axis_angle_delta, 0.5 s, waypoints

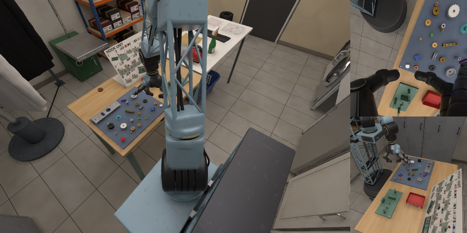R 488 -322 157, -1 0 -100, 95 32 -1, 33, tips 0 -33 157, 30 124 157, 0 24 160, -30 124 157. Base. Camera -16 145 863, 36 -47 -81, -80 -60 0

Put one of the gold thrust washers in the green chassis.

position: 8.0 8.5 -10.2; rotation: 0.01 -0.01 -1.00 28.2; gripper: 2.4; thumb: 0.0 0.8 0.1; index: 0.0 0.0 0.0; middle: 0.0 -0.1 0.0; ring: 0.0 0.1 -0.1
base: 0.0 0.0 0.0
